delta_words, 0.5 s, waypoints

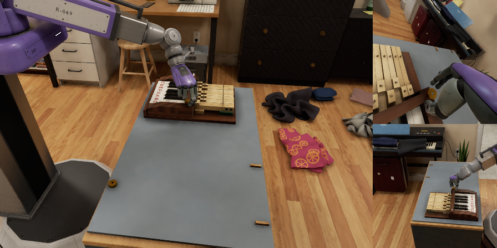R 9 562 884, -1 100 0, 51 0 -86, 36, tips 15 22 122, 24 73 123, 6 74 122, -8 31 77, -18 32 69. Base. Camera 663, 0 61 79, 100 0 0

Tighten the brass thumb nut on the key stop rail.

R left 1 away 1 ccw 54 open 1t500500500i500500500m500500500r500500501l500500502 B500500500
